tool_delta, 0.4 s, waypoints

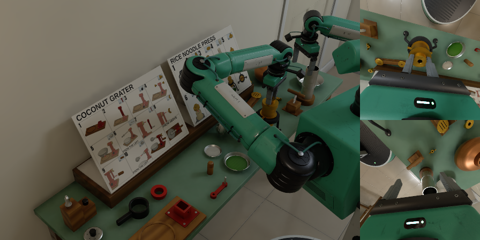R 531 888 1469, -1 100 0, -34 0 94, 104. L 360 907 1254, 0 100 1, -61 1 -79, 33. Base. Camera 1111, 0 63 78, 100 0 0

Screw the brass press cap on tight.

R500500500500500500500 L501499500500500603489 B500500500
